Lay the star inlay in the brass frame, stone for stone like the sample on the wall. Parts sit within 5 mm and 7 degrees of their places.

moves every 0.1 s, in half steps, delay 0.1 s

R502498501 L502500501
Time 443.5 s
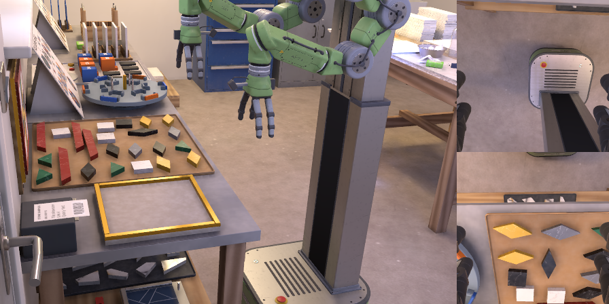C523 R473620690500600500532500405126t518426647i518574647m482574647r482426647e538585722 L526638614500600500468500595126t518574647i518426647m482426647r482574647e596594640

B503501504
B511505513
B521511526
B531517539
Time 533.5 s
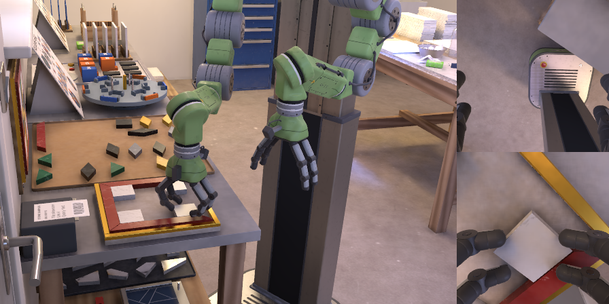C523 R482665532500600500589500454047t519469632i518531631m482531631r482470631e496606608 L539638535500600500425500566126t518574647i518426647m482426647r482574647e586593593

Rm500504502
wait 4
R501492504m500503502
R497484505502498500500
R489480513500496500500t500500499m500501500
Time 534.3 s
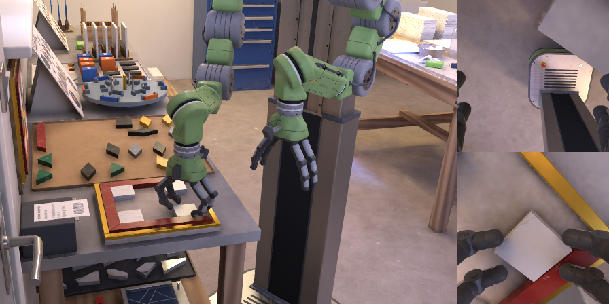C523 R482665532500600500589500454050t519467633i518534632m482534632r482467631e496606608 L539638535500600500425500566126t518574647i518426647m482426647r482574647e586593593

R480482526500492500500t499503498i500497498m500496498r500503499
R464488544500486500500t499508498i500491498m500490497r500505499
R449494560500482500500t499510499i500489498m500488498
R438500574500478500500i500496500m500494499r500505500
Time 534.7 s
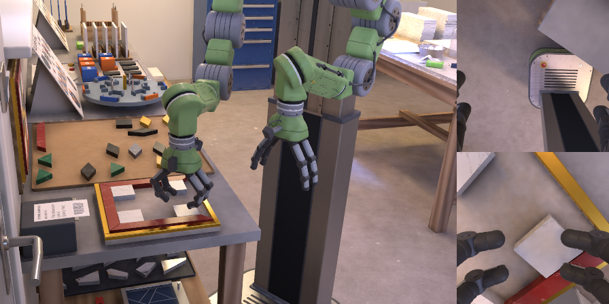C523 R476661539501600500592500462041t519472631i518529631m482530631r482470631e495608614 L539638535500600500425500566126t518574647i518426647m482426647r482574647e586593593

R430500580500476500500i500496500m500495500r500505500
R427500585500474500500t500501500r500505500
R429500584500474502500t500498499i500498499m500498499r500501499
R429500584500474502500t500502498i500494497m500494497r500505498
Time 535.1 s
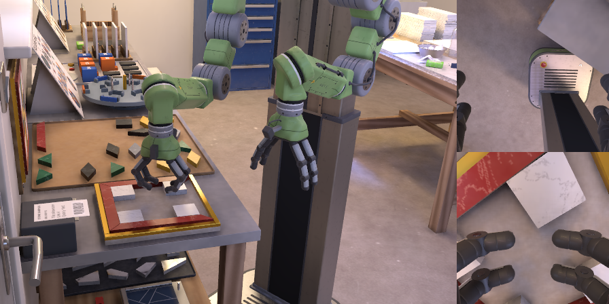C523 R463661554501600500597499477030t518478631i518524631m482524631r482475630e493610624 L539638535500600500425500566126t518574647i518426647m482426647r482574647e586593593

R429500584502474501500t500499500i500499500m500498500r500501500
R429500584502474501500t500502500i500495499m500495499r500506499
R429500584500474502500t500499501i500502501m500503501r500500501
R428500582500474502500i500502501m500503501r500499501
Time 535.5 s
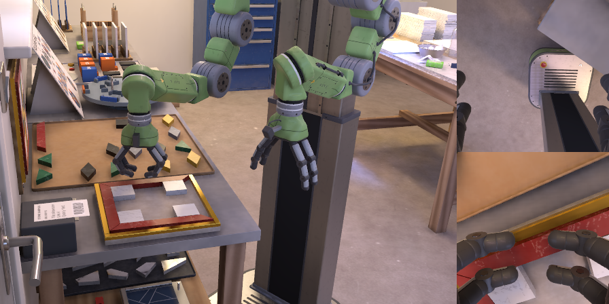C523 R448661571501600500600499496027t518477630i518521630m482520630r482478630e492611633 L539638535500600500425500566126t518574647i518426647m482426647r482574647e586593593

R430502580500474502500
R438508572502478501500e491490515 Le500502500
R451516560502482501500
R467516540500488502500
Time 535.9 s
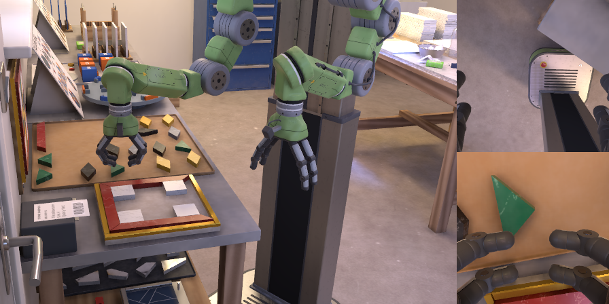C523 R433662588501600500599499514029t518477630i518522630m482523630r482478630e491611638 L539638535500600500425500566126t518574647i518426647m482426647r482574647e586594593

R481514523500492502500
R493506512
R499502504
hold
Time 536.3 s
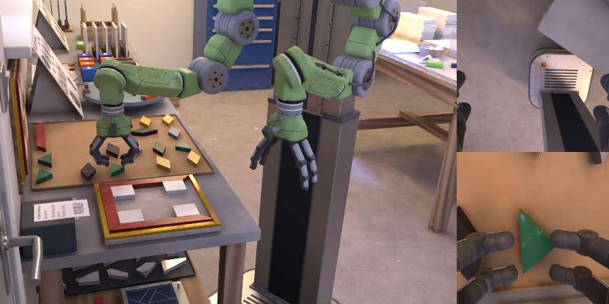C523 R428665594500600500598500521030t518477630i518523630m482523630r482477630e490610639 L539638535500600500425500566126t518574647i518426647m482426647r482574647e586594593

hold
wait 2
R502498501
R504498501
hold
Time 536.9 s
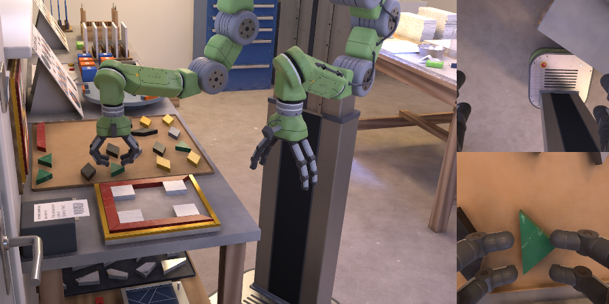C523 R428665594500600500598500521030t518477630i518523630m482523630r482477630e490610639 L539638535500600500425500566126t518574647i518426647m482426647r482574647e586594593

hold
hold
R502506501
R502514500
R500516500
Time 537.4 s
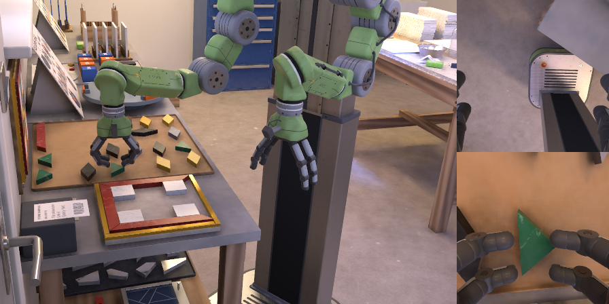C523 R428667594500600500598500520030t518477630i518523630m482523630r482477630e490611639 L539638535500600500425500566126t518574647i518426647m482426647r482574647e586594593

R500514500
R500510502
hold
hold
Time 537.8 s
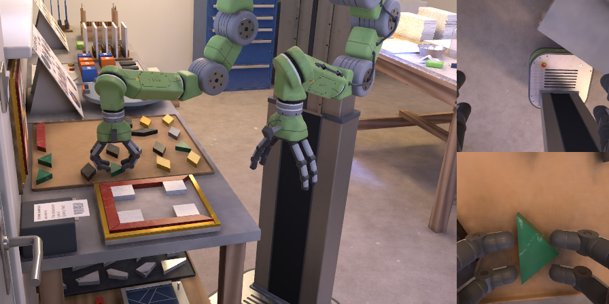C523 R428669594500600500598500521030t518477630i518523630m482523630r482477630e490611639 L539638535500600500425500566126t518574647i518426647m482426647r482574647e586594593

Rt500504500i500497500m500497500r500503500
Rt500506500i500495500m500495500r500505500
hold
Rt500503500i500495500m500495500r500505500
Rt500502500i500495500m500495500r500505500
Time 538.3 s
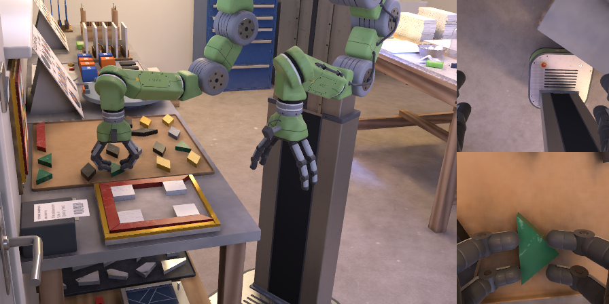C523 R428669594500600500598500521021t518482630i518519630m482519630r482481630e490611639 L539638535500600500425500566126t518574647i518426647m482426647r482574647e586594593

Rt500502500i500495500m500495500r500505500
R502500501t500499499i500497498m500497498r500503498
Rt500502497i500492495m500492495r500508495
Rt500506496i500488493m500488493r500512493
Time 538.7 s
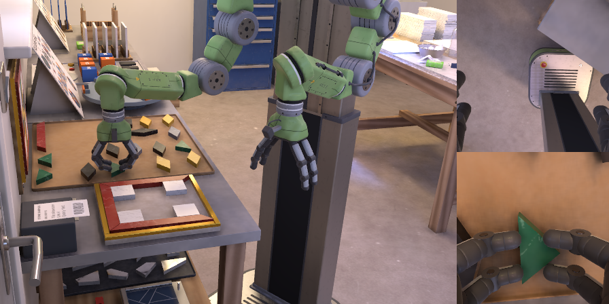C523 R428669594500600500598500520018t518483631i518517631m482517632r482483631e491611639 L539638535500600500425500566126t518574647i518426647m482426647r482574647e586594593

Rm500488493r500513493
hold
R502492501
R502482500
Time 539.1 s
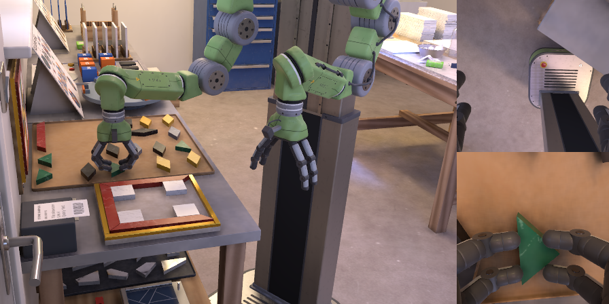C523 R428669594500600500598500520018t518482630i518516631m482517631r482482630e491611639 L539638535500600500425500566126t518574647i518426647m482426647r482574647e586594593

R501464498
R502454493
R507458478
R512470460500498498500
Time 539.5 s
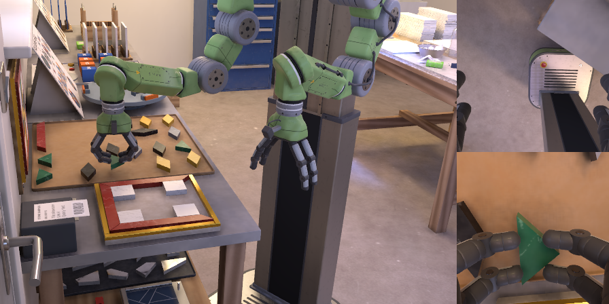C523 R428662593500600500598500520018t518482630i518516631m482517631r482482630e490610638 L539638535500600500425500566126t518574647i518426647m482426647r482574647e586594593

R517484438500496498500
R521494420500496500500
R524498407500496500500
R526498400500494500500
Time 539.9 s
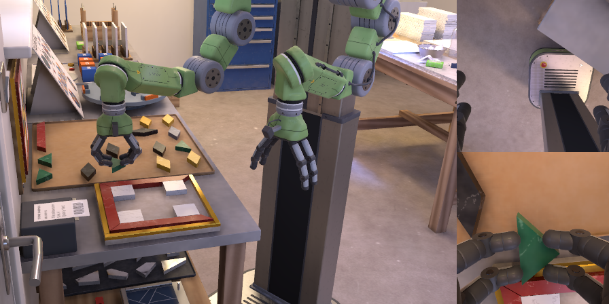C523 R432659578500600500597500523018t518482630i518516631m482517631r482482630e487608632 L539638535500600500425500566126t518574647i518426647m482426647r482574647e586594593

R527496398498494500500
R528498400498496500500
R526498400498496500500
R525498405498494500500
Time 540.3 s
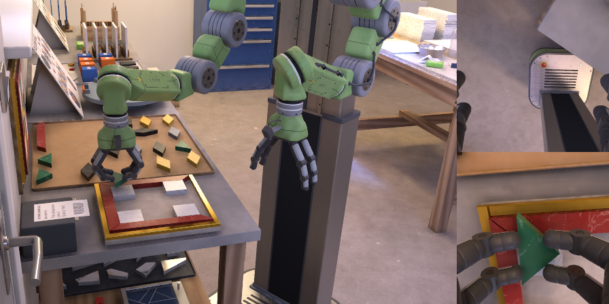C523 R437659556500600501596499527018t518482630i518516631m482517631r482482630e483605620 L539638535500600500425500566126t518574647i518426647m482426647r482574647e586594593

R522502416
R518506433498496499500
R511508456
R508508475
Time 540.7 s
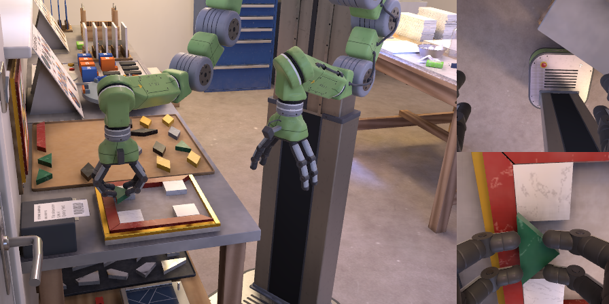C523 R442660539501600501595499530018t518482630i518516631m482517631r482482630e480599607 L539638535500600500425500566126t518574647i518426647m482426647r482574647e586594593

R504504491
hold
hold
hold
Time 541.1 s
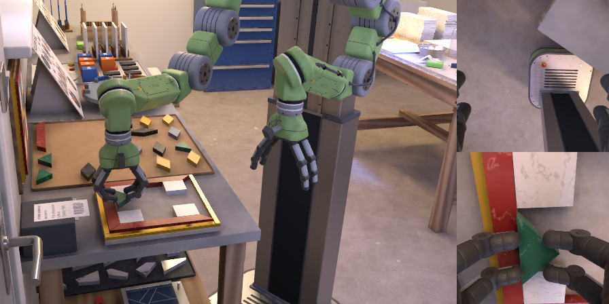C523 R442661537501600500595499530018t518482630i518516631m482517631r482482630e479598604 L539638535500600500425500566126t518574647i518426647m482426647r482574647e586594593

hold
R500500502
hold
R499502502500500502500
R498504500
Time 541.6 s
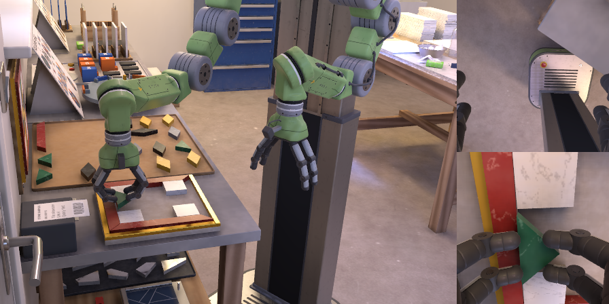C523 R442661537501600500595499530018t518482630i518516631m482517631r482482630e479598604 L539638535500600500425500566126t518574647i518426647m482426647r482574647e586594593

R500508500
R500510502
R500514502498500500500
R500512502
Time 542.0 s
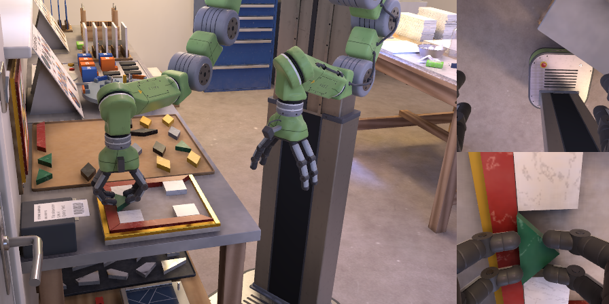C523 R442664537500600500595500530018t518482630i518516631m482517631r482482630e479598604 L539638535500600500425500566126t518574647i518426647m482426647r482574647e586594593

R501508504
R500502502t500503499i500494497m500493497r500507497
Rt500500499i500499500m500499500r500501500
Rt500499500i500501500m500501500r500499500
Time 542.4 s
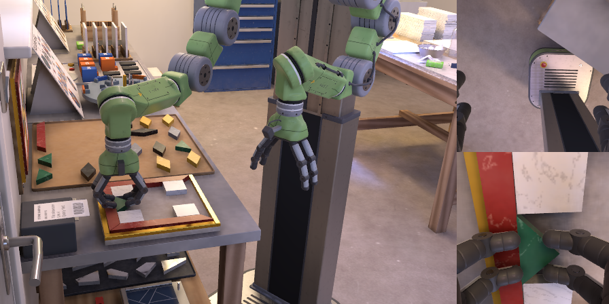C523 R442665537500600500595500530018t518482630i518516631m482517631r482482631e479599604 L539638535500600500425500566126t518574647i518426647m482426647r482574647e586594593

Rt500498500i500502500m500502500r500498500
Rt500497500i500503500m500503500r500497500
Ri500504500m500504500
Rt500499500
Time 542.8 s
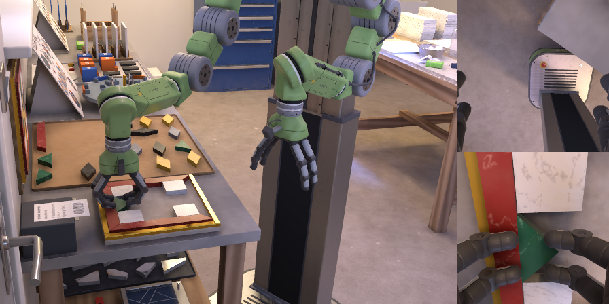C523 R442665537500600500595500530023t518480630i518518631m482519631r482480631e479599604 L539638535500600500425500566126t518574647i518426647m482426647r482574647e586594593

hold
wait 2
R501492504
R499482504
R491478515
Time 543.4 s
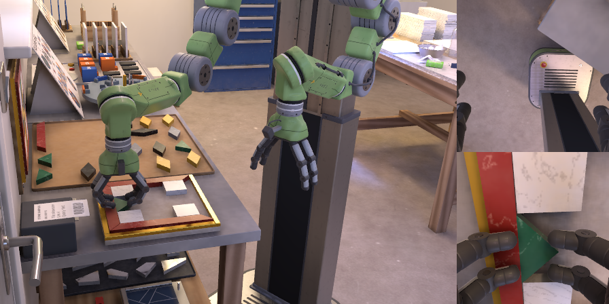C523 R442665537500600500595500530026t518479630i518521631m482521631r482479631e479599604 L539638535500600500425500566126t518574647i518426647m482426647r482574647e586594593

R484480527t500498501i500502500m500502500r500498500
R473488546500500502500t500492501i500508500m500507500r500492500
R460494562t500487503i500513503m500513503r500487503
R450500577t500486507i500517510m500517510r500483510
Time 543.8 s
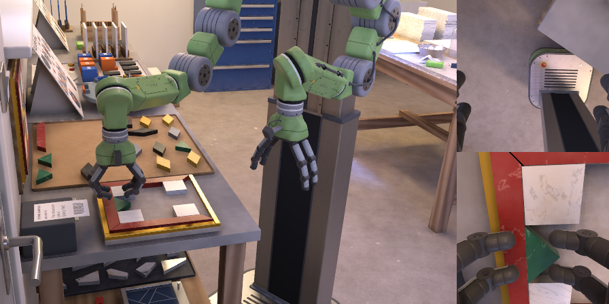C523 R438661542499600500595501530030t518477631i518523631m482523631r482477631e479600608 L539638535500600500425500566126t518574647i518426647m482426647r482574647e586594593

R442500587500500502500t500485515i500513514m500513514r500486514
R439500592r500492511
R438498590500500502500i500505506m500505506r500494506
R440498590500500502500t500498502i500503503r500497503
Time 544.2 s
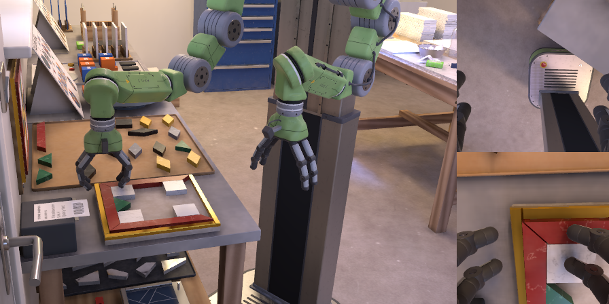C523 R426661560498600499595502530067t518458645i518541644m482541644r482459644e478604618 L539638535500600500425500566126t518574647i518426647m482426647r482574647e586594593

R441500592
R438500590500500502500t500500499m500501501
R438500590499500504500t500499500
R440498590
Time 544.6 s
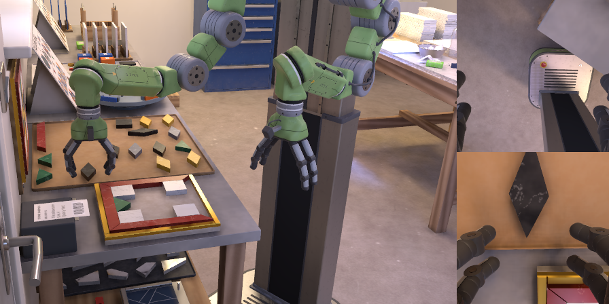C523 R413661579498600499595503530071t518457647i518544647m482544646r482456647e475605626 L539638535500600500425500566126t518574647i518426647m482426647r482574647e586594593

R442498589
R440498590
R440498590501500504500
R440498590
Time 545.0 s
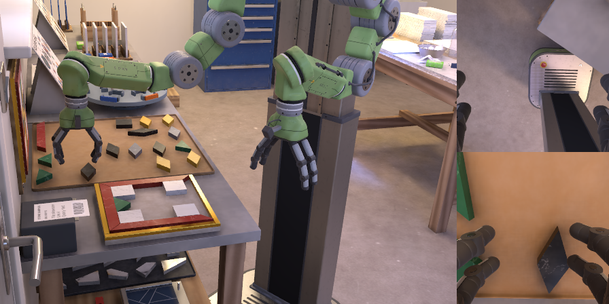C523 R398661600496600498595504530072t518456647i518544647m482544647r482456647e470604634 L539638535500600500425500566126t518574647i518426647m482426647r482574647e586594593

R440498590
R440498590500500502500
R441498592
R440498590501500504500
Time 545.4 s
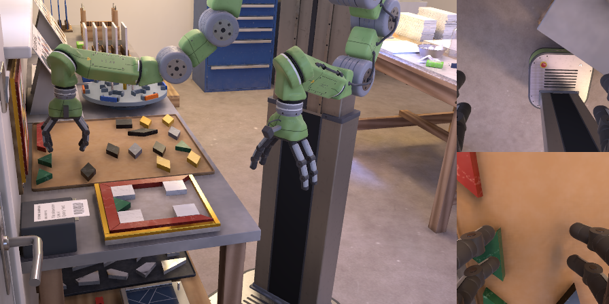C523 R387661617495600498595505530072t518456647i518544647m482544647r482456647e464603638 L539638535500600500425500566126t518574647i518426647m482426647r482574647e586594593

R440498590
R442498589501500504500
R444496587
R453498574499500502500
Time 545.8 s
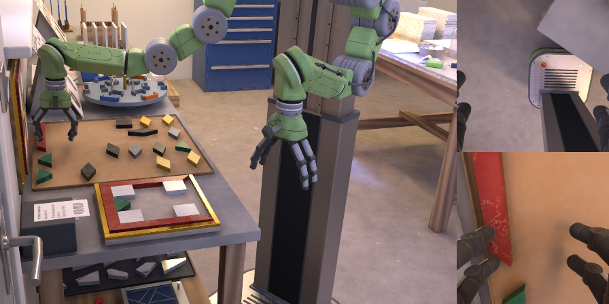C523 R373661637494600498595507530072t518456647i518544647m482544647r482456647e454598644 L539638535500600500425500566126t518574647i518426647m482426647r482574647e586594593

R462498559
R475500539501500504500
R486502524
R497502511
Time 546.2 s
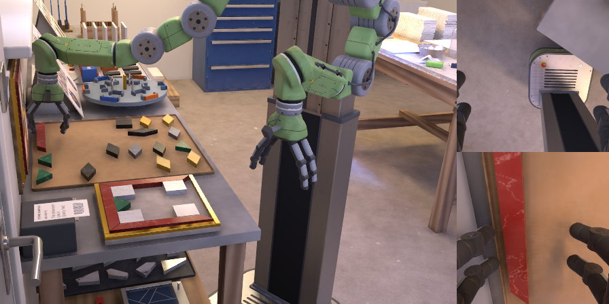C523 R364662650493600497595508531072t518456647i518544647m482544647r482456647e446592650 L539638536500600500425500566126t518574647i518426647m482426647r482574647e586594593

hold
hold
R502498500500500500500
hold
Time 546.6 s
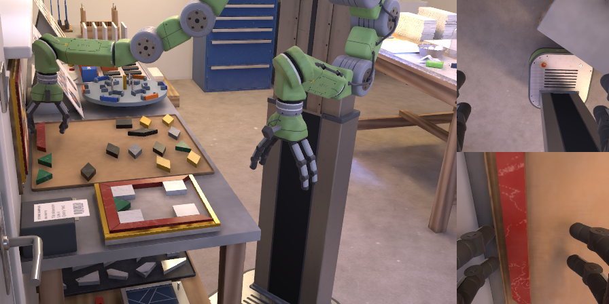C523 R363662651492600498595508531072t518456647i518544647m482544647r482456647e445592650 L539638535500600500425500566126t518574647i518426647m482426647r482574647e586594593

R502500500
R504504499
R504508499
R504512499
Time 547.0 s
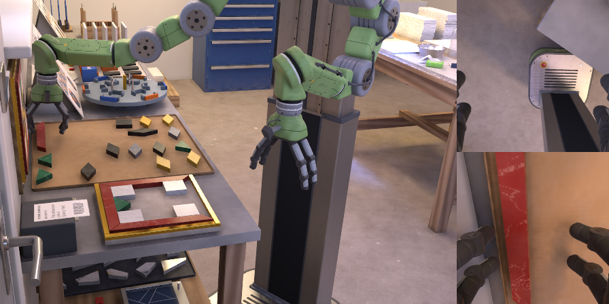C523 R363663651492600497595508530072t518456647i518544647m482544647r482456647e445592650 L539638535500600500425500566126t518574647i518426647m482426647r482574647e586594593

R502512501
R502510501
R502506501
R504502501
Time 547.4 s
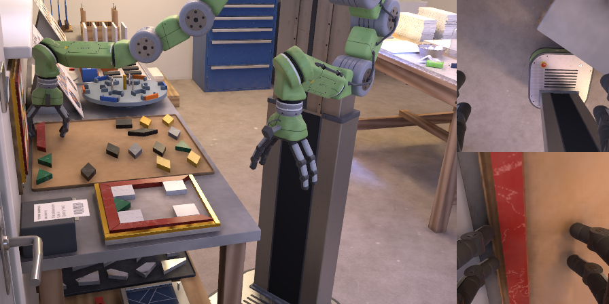C523 R363666651492600497595508531072t518456647i518544647m482544647r482456647e445592650 L539638535500600500425500566126t518574647i518426647m482426647r482574647e586594593

R513498503
R524498506
R538498511
R547498515t500501500
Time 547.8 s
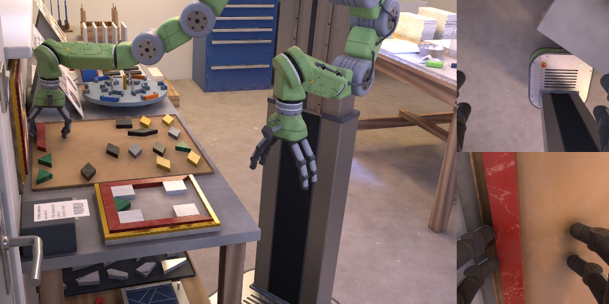C523 R365666652492600497595508531073t518455647i518544647m482544647r482455647e447594650 L539638535500600500425500566126t518574647i518426647m482426647r482574647e586594593

R542498512
R529496509r500501500
R514490505
R504484501i500497497m500497497
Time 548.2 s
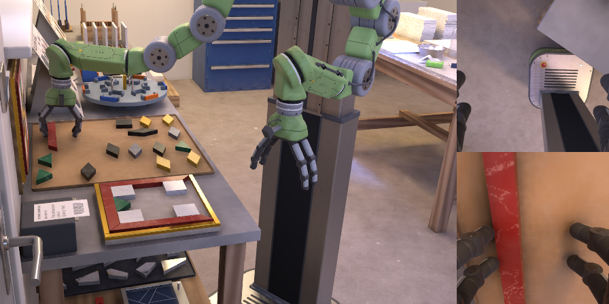C523 R373666654492600497595509530073t518455647i518544647m482544647r482455647e456599651 L539638536500600500425500566126t518574647i518426647m482426647r482574647e586594593

R500478500t501500500i500492489m500492489r500499500
R500478500t500499500i500489484m500489484r500499500
R500488500i500490487m500490487
R500496498501500498500i500490493m500490493
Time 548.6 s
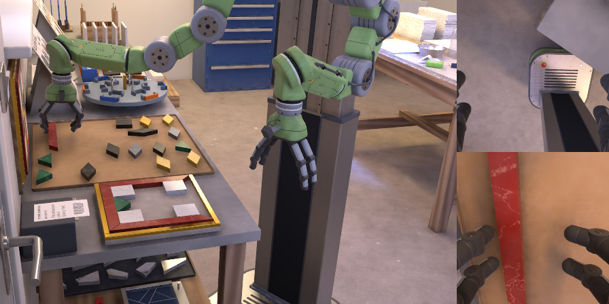C523 R373663654492600498595508530064t519455647i518535637m482535637r482455647e455599651 L538638535500600500425500566126t518574647i518426647m482426647r482574647e586594593

R495502497501500496500t500503500i500500501m500500501r500504500
R491504496501500496500t500510498i500496499m500495499r500514498
R487506497503500495500t500503496i500496499m500496499r500504494
R486506495502500493500t500502494i500494499m500494499r500506488
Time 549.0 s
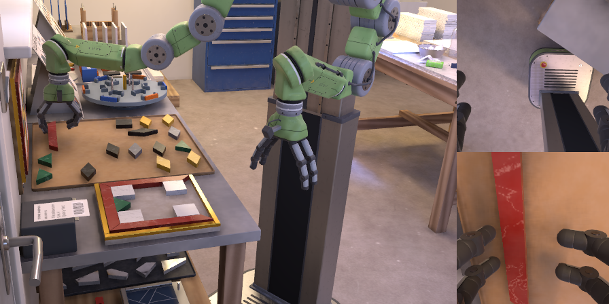C523 R372663654495600498595506531055t518459646i518529632m482529632r482459646e452597651 L539638535500600500425500566126t518574647i518426647m482426647r482574647e586594593

R489506497t500497498m500497500r500505486
R491504496501500496500t500503494i500498500r500508489
R493502498501500496500t500509490r500510495
R496500499501500498500t500515489r500503498
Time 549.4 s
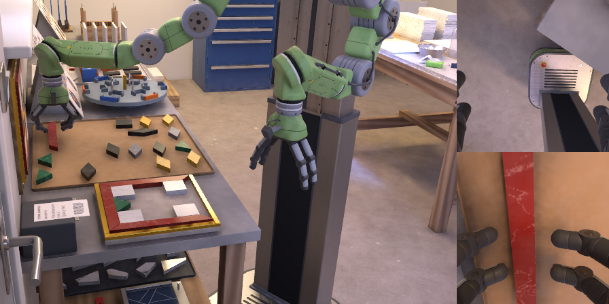C523 R369665653499600499595501531047t518460641i518524631m482524631r482469632e446593651 L539638535500600500425500566126t518574647i518426647m482426647r482574647e586594593

Rt500512493r500505500
Rt500499501i500497499m500496499r500503499
Rt500503500i500501500m500499500r500503500
Rt500503499i500501500
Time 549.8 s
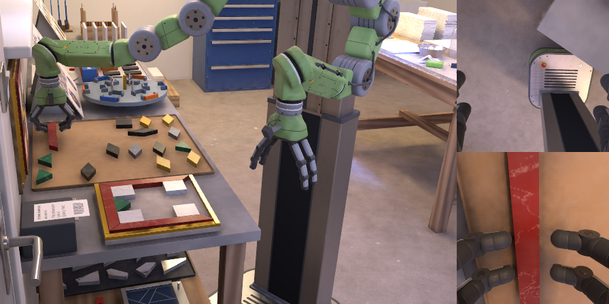C523 R368665653500600500595500531034t518472633i518522630m482522630r482476630e444591650 L539638535500600500425500566126t518574647i518426647m482426647r482574647e586594593

R504498499m500502500
hold
R501500498m500501500
R499502496
